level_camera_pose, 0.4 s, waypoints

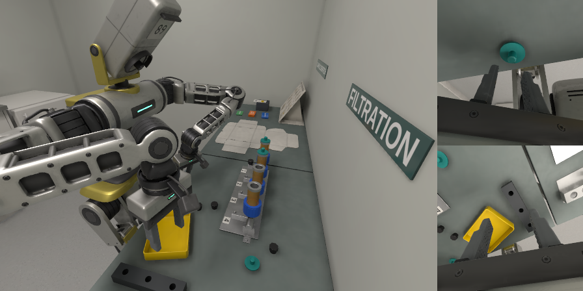R -98 350 287, 0 100 0, -54 0 -84, 55. L -145 527 739, -23 94 25, -74 0 -68, 35. Base. Camera 594, 1 46 89, 100 -1 0
R475588322500600500446500416055 L464632435477594525426500432035 B500500500

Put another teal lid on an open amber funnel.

L464641435
